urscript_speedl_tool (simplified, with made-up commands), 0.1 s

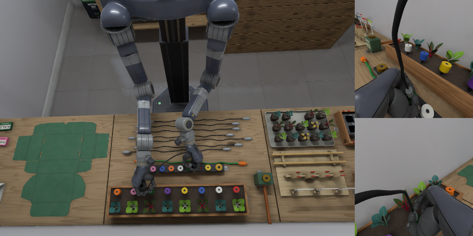R -178 1016 48, 44 69 -57, -78 -1 -62, 0, tips 20 35 106, 19 54 106, 7 45 63, -10 43 56, -21 42 51. L -1 1102 158, -36 71 -60, -86 0 51, 1, tips 19 -34 106, 19 -56 107, 6 -44 67, -10 -41 60, -21 -40 54. Base. Camera 1143, -5 93 37, 100 5 0

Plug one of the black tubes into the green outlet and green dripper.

right: speedl(in_tool([0.000, 0.000, 0.000, 0.00, 0.00, 0.00]), a=5)
right: rq_move(255)
right: set_thumb([0.000, 0.000, 0.000])
right: set_index([0.000, 0.000, 0.000])
right: set_middle([0.000, 0.000, 0.000])
right: set_ring([0.000, 0.000, 0.000])
right: set_little([0.000, 0.000, 0.000])
left: speedl(in_tool([0.000, 0.000, 0.000, 0.00, 0.00, 0.00]), a=5)
left: rq_move(253)
left: set_thumb([0.006, -0.015, -0.007])
left: set_index([0.000, 0.000, 0.000])
left: set_middle([0.000, 0.000, 0.000])
left: set_ring([0.000, 0.000, 0.000])
left: set_little([0.000, 0.000, 0.000])
set_base([0.000, 0.000, 0.00])
